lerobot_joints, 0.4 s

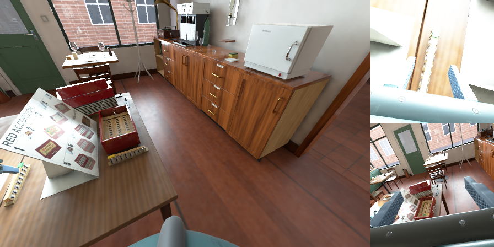R joints 85 52 -15 124 -102 80 38, 398 -193 609, 83 56 -7, 55 -83 -8, 110. L joints 1 50 27 88 -135 78 3, 437 626 88, 48 20 -85, 39 -92 0, 60. Torso joints 354. Base. Head -4 38. Camera 115 -6 534, 78 -6 -62, -7 -100 0
{"right_j1.pos": 84.7, "right_j2.pos": 51.9, "right_j3.pos": -14.5, "right_j4.pos": 124.4, "right_j5.pos": -102.1, "right_j6.pos": 80.3, "right_j7.pos": 37.9, "right_grip.pos": 100, "left_j1.pos": 0.6, "left_j2.pos": 50.5, "left_j3.pos": 26.7, "left_j4.pos": 87.7, "left_j5.pos": -135.2, "left_j6.pos": 77.7, "left_j7.pos": 3.0, "left_grip.pos": 55, "t1.pos": 353.8, "forward.pos": 0.0, "left.pos": 0.0, "turn_left.pos": 0.0, "pan.pos": -4.2, "tilt.pos": 38.2}

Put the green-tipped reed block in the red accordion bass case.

{"right_j1.pos": 84.7, "right_j2.pos": 51.9, "right_j3.pos": -14.5, "right_j4.pos": 124.4, "right_j5.pos": -102.1, "right_j6.pos": 80.3, "right_j7.pos": 37.9, "right_grip.pos": 100, "left_j1.pos": 9.5, "left_j2.pos": 51.9, "left_j3.pos": 18.8, "left_j4.pos": 78.6, "left_j5.pos": -135.8, "left_j6.pos": 74.0, "left_j7.pos": 1.4, "left_grip.pos": 55, "t1.pos": 353.8, "forward.pos": 0.0, "left.pos": 0.0, "turn_left.pos": 0.0, "pan.pos": -4.2, "tilt.pos": 38.2}
